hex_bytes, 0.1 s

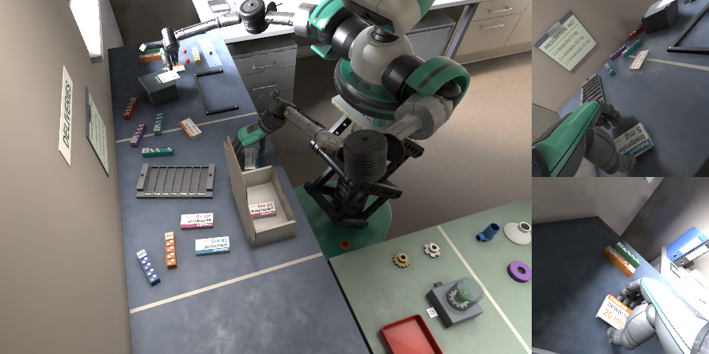R -409 907 1331, 0 100 0, -40 1 91, 46, tips 15 15 124, 21 75 125, 4 76 125, -13 79 122, -27 83 111. L -48 878 824, 0 100 1, 100 0 3, 59, tips 15 -9 124, 21 -82 125, 4 -84 125, -12 -84 122, -28 -94 107. Base. Camera 922, 1 78 63, 100 -1 0

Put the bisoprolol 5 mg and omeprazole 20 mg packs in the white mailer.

8008008008008008009798007EC8007FA8158018007EC8008007EC80080080080080080086C80080080078A8007F28008008148008008148008008148007FE8117FE800800800
